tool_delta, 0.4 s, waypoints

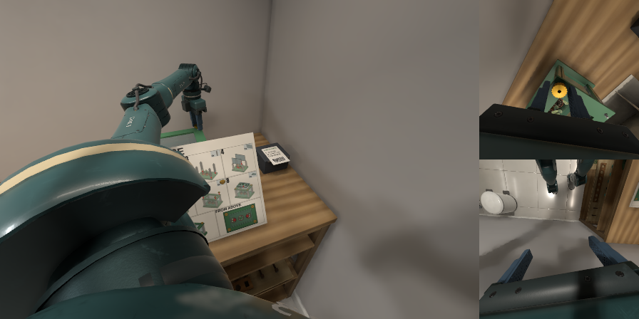R 315 158 -4, 0 100 0, -61 0 80, 110. L -182 370 703, 0 100 0, 66 0 -75, 35. Base. Head 53 38. Camera 541, 0 62 78, 100 0 0

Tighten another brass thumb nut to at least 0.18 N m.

R500500500 L501500500500500395500 B500500500
